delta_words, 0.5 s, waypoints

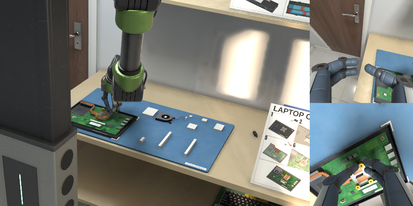R -123 954 1695, 5 100 -4, 68 -6 -73, 11, tips 0 -15 146, 12 14 147, -12 13 147. L -410 707 1785, 16 68 71, 97 2 -24, 12, tips 0 15 129, 12 -14 130, -12 -14 131. Base. Camera 1854, 3 47 88, 100 -7 0

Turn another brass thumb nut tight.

R left 1 up 2 near 1 ccw 72 tipleft 1 close 1t500500500i500500500m500500500 L right 0t500499500i500500500m500501500 B500500500
